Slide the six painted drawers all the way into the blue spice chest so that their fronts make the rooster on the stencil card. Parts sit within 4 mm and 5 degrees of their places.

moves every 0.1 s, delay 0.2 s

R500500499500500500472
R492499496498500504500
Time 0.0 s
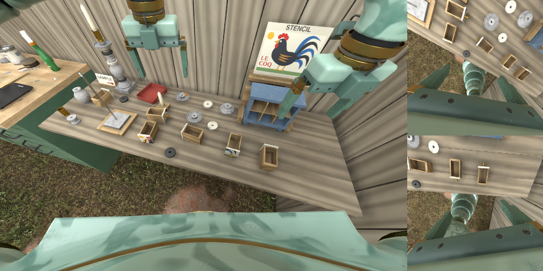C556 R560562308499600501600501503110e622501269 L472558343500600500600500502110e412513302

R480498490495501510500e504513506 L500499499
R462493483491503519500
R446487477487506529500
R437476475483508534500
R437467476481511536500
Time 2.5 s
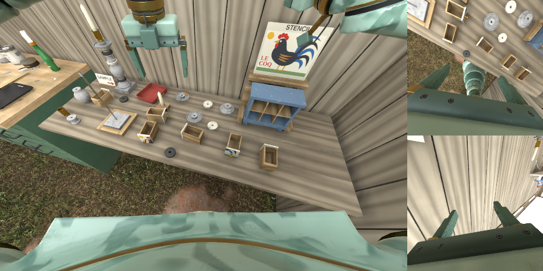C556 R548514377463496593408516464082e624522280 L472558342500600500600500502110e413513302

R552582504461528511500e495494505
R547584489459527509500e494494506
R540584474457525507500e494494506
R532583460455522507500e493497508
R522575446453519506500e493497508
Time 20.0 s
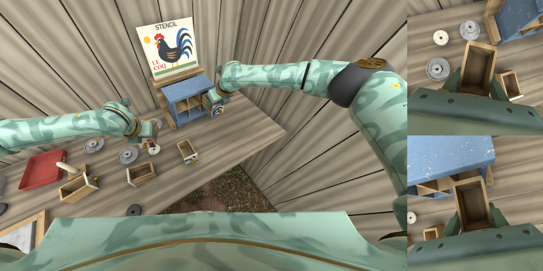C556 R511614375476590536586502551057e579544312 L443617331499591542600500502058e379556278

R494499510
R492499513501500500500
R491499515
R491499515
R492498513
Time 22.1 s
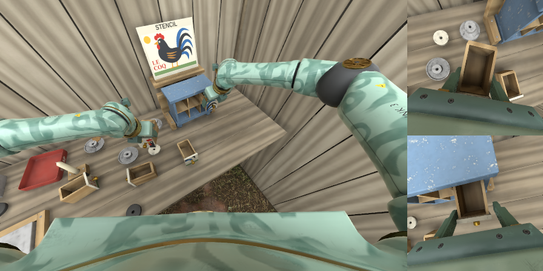C556 R509615378477590537586501551078e575544313 L443617331499591542600500502058e378556278

hold
R500500499
hold
hold
hold
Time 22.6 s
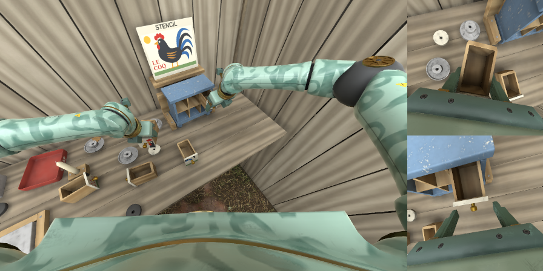C556 R513615372477590536586502551077e581543312 L443617331499591542600500502058e379556278

hold
R497499505
R494499510
R490499516
R488499519
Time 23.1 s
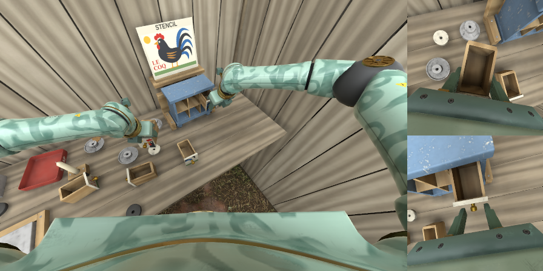C556 R512615373477590536586502551040e580543312 L443617331499591542600500502058e378556278

R487500521
R488500520
R490499517
R493499512
R495498508
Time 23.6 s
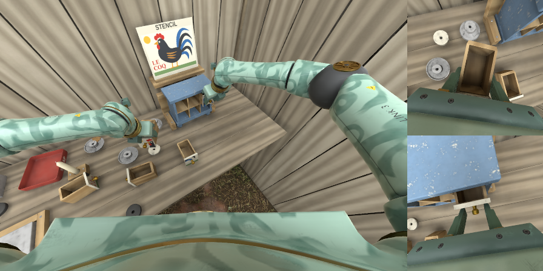C556 R507615382477591535586502552040e569546314 L443617331499591542600500502058e379556278

R497499505
hold
hold
R500499501
hold
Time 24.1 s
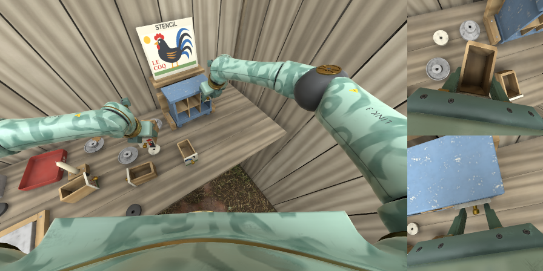C556 R504615386477591535586502552040e563548314 L443617331499591542600500502058e378556278

hold
R506499490 L510499503500497500500
R514498479501501500540 L523498507500493500500
R527498466500502500540e546481496 L539498513500488500500
R538498458500504500540e554479491 L551498516501485500500
R549498457499507500540 L558497518501483500500
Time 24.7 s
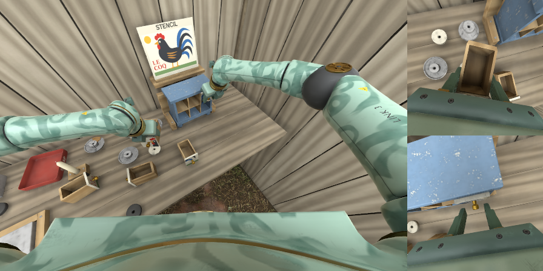C556 R507614383477590536586501551040e569546314 L447617332497591542600500507058e383557283

R555500460499509500540 L560496518501482500500
R559500463499511500540 L559496519501482500500
R559501463499511499518 L555497519501483499500
R559500463500511499500 L540497523501486499500
R559500464500512499500 L523497527501489499500
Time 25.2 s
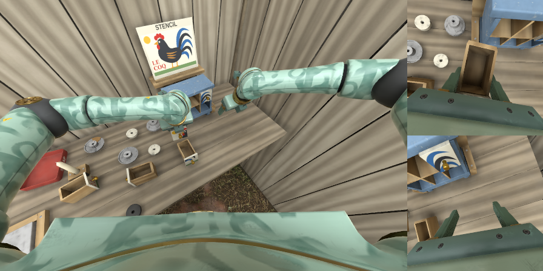C556 R531614363482590539592501540080e598538305 L475616342484591539593501537058e414559304

R559500464499512500500 L506498526
R558500464499512500500 L496499520500498499500
R558500464499511499500 L494500511
R556500465500511499500
R550500469500510499500 L499499500
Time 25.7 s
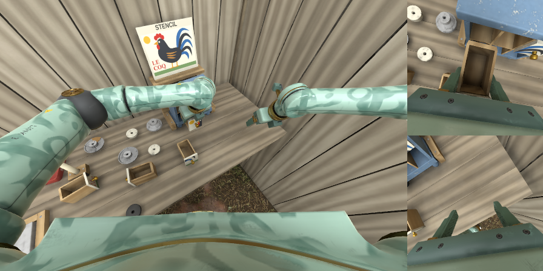C556 R561614345491590542598501520082e622538285 L486615354479591536586500551058e430558308

R542500474499509499500
R532500481499506499500
R522500487500504500500
R512500492500503500500
hold
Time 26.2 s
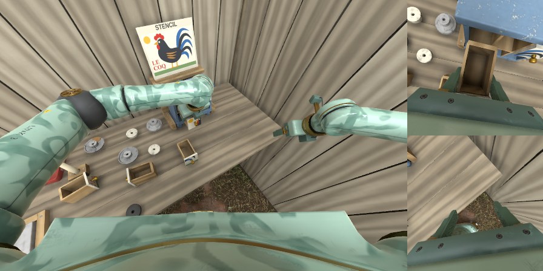C556 R585614331499590543600500504082e635540261 L485615355479591536586500551058e430558308

hold
hold
hold
hold
L500499499
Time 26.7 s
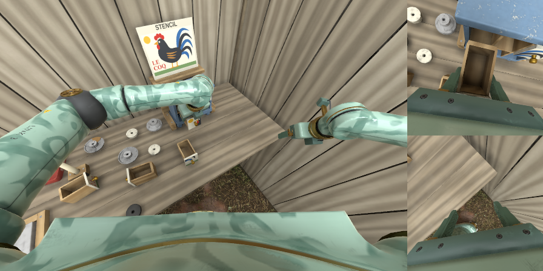C556 R588614329500590543600500502082e636540258 L485615355479591536586500551058e430558308

hold
L500499499
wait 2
L497500503
L495500507501500500500
L495500507
L496499505
L496499506
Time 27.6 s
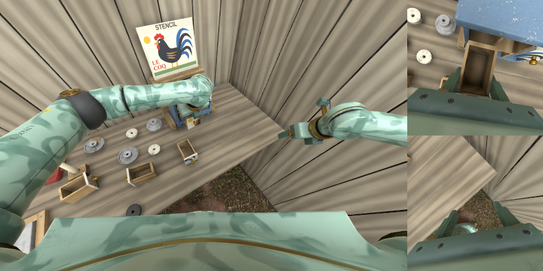C556 R588614329500590543600500502082e636540258 L484615356479591536586499552058e430558308

L495499508
L493500510
L492500512
L491499514
L491499515
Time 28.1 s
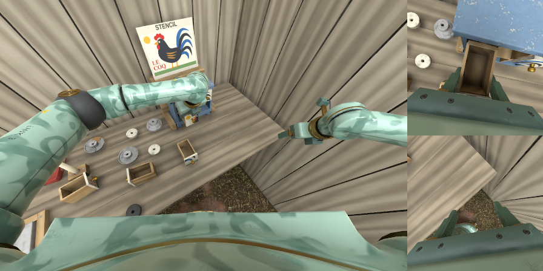C556 R588614329500590543600500502082e636540258 L482615360479591537586499551058e429558308

L492499513
L494499509
L496499505
hold
hold
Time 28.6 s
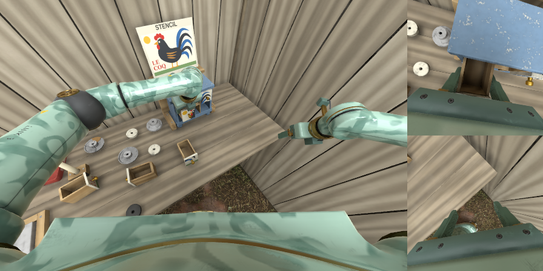C556 R588614329500590543600500502082e636540258 L478616367479591537586499551058e429558308

hold
L500500499500500500521
hold
hold
hold
L504499493
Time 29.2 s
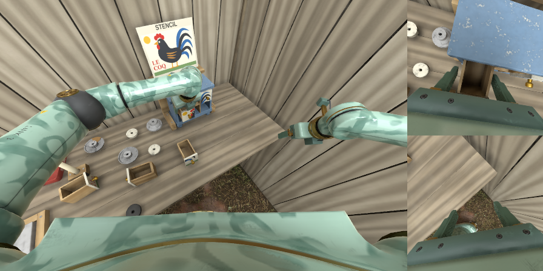C556 R588614329500590543600500502082e636540258 L478616368479591537586499551079e429558308

L511500482499499500500
L517500473
L519500470
L515500475
L508501486
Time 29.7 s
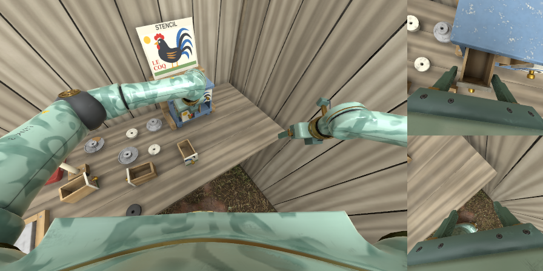C556 R588614329500590543600500502082e636540258 L481616361479591536585499552079e429559308

L503500495499500500462
L501500498
hold
hold
L498500502
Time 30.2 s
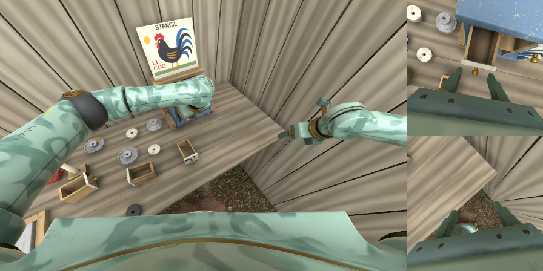C556 R588614329500590543600500502082e636540258 L486616355478591535585500552043e431559308

L495500508
L491500514
L488499518
L487499520
L487500521
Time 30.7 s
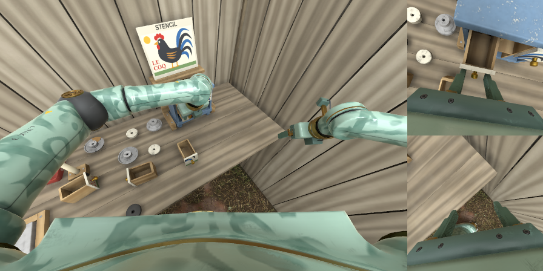C556 R588614329500590543600500502082e636540258 L484616358479591535585500552041e430559308

L488500518
L491499514
L493499510
L495499507
hold
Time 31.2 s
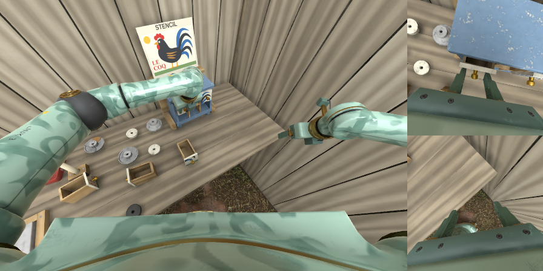C556 R588614329500590543600500502082e636540258 L478616367479591535585500552041e430559308

L499500501
hold
hold
hold
L505498491
L510498479500501500540
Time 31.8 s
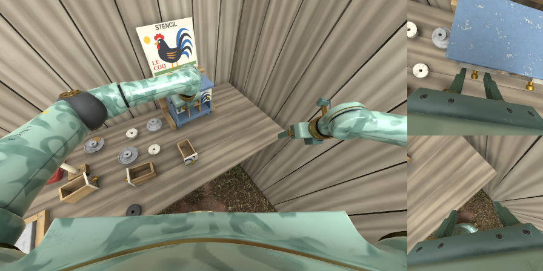C556 R588614329500590543600500502082e636540258 L477616369479591535585500552041e430559308

L511499463500506500540
L504501452500513501536e473500495
L485505451500524501500
L466509454499532500500
L456511456499536500500
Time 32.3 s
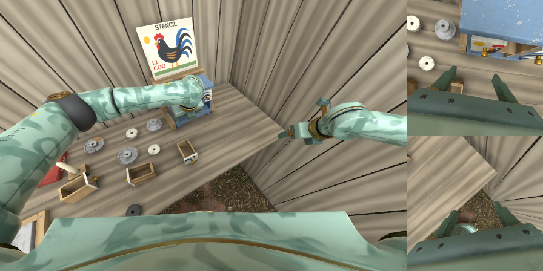C556 R588614329500590543600500502082e636540258 L480616353483591539591500540082e424559307

L455511456499537500500
L456512455499538501500
L455512454499538501500
L454511454499538500500
L454511454499537500500
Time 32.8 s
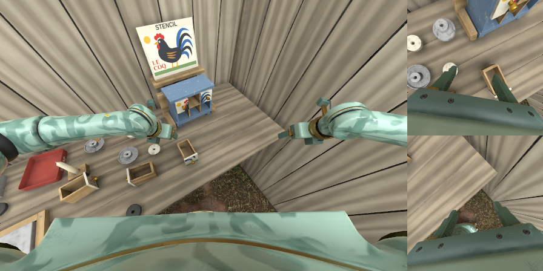C556 R588614329500590543600500502082e636540258 L458621331509591541597501477082e389562287

L456511455500537500500
L458510456500536500500
L462509461500531500500
R500500500 L468507467499526500500
L475506475499520500500
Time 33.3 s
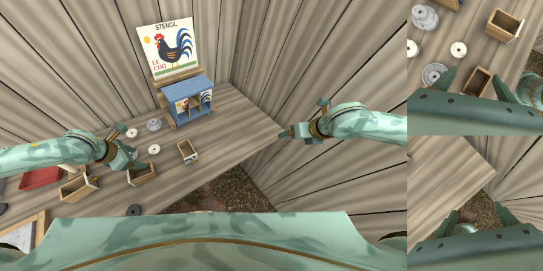C556 R588614329500590543600500502082e636540258 L436626308532591527564501423082e366551254

L483504483500515500500
L491502491500508500500
hold
hold
hold
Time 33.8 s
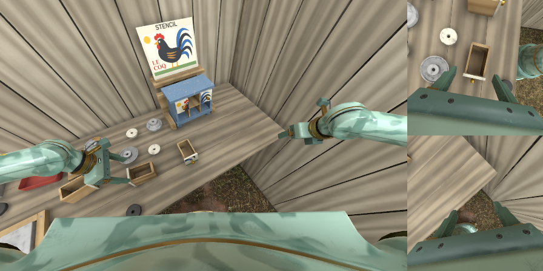C556 R588614329500590543600500502082e636540258 L426629298538591518541501409082e362544241

L500500500
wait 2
L500501500
hold
L500500500
hold
L501501500
L506511501500501500500
L512523503
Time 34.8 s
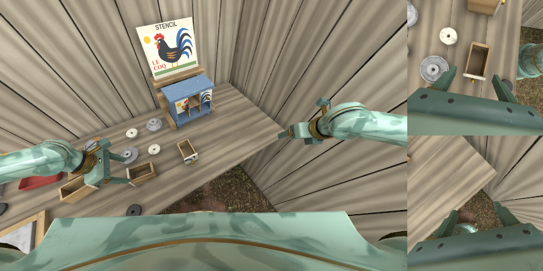C556 R588614329500590543600500502082e636540258 L426629298538591518541500409082e362544241

L514533504500501500500
L513536504
L510530503
L506521501500500500470e505510513
L502510500
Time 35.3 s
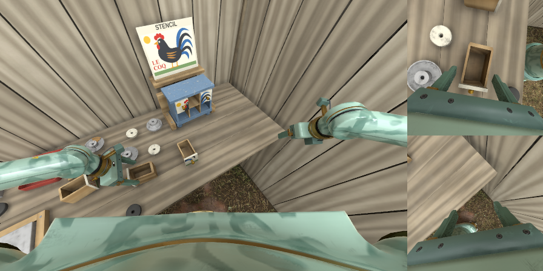C556 R588614329500590543600500502082e636540258 L431641300539591517540500408082e365552250

hold
hold
hold
L499500500500500500492
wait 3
L500488500
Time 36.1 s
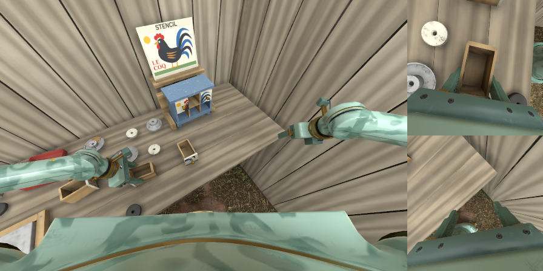C556 R588614329500590543600500502082e636540258 L433647300539591517540500408058e366555253

L500474500
L502457501
L506447503500497499500
L519452514500488500500
L534466527500478500500
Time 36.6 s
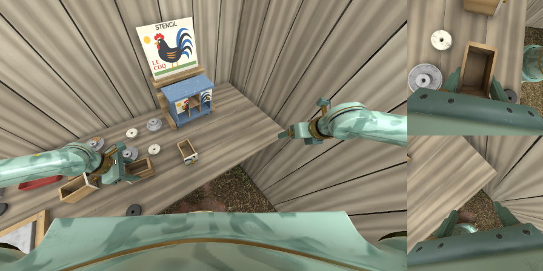C556 R588614329500590543600500502082e636540258 L433634301539591517540500408058e365551250

L546482538500470500500
L550493542501466500500
L552499542501465500500
L552499541501464500500e553525567
L552499541500464499500e561519563
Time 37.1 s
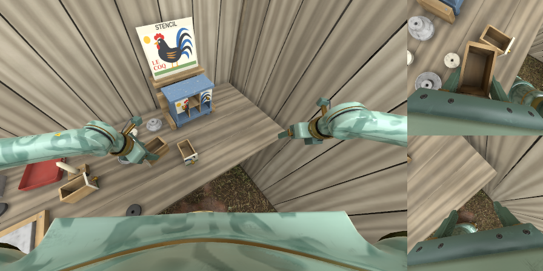C556 R588614329500590543600499502082e636540258 L452623316527591532576500436058e371555266

L552499541500465499500e568514556
L551500540500465500500
L551499539501465500500
L551500538500465500500
L550500538500465499500
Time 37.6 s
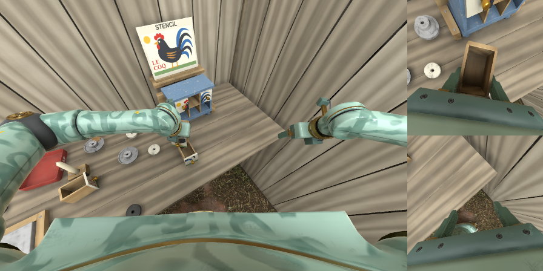C556 R588614329500590543600499502082e636540258 L479623337503591541600500493058e403565297

L545503538501467499500
L537508536501472499500
L519515531501482499500
L502520525500491499500
L492520519
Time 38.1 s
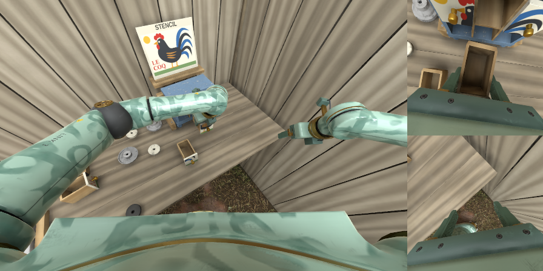C556 R588614329500590543600500502082e636540258 L501625357481591536588500547058e443565306

L491516514
L494510508
hold
L499500500
hold
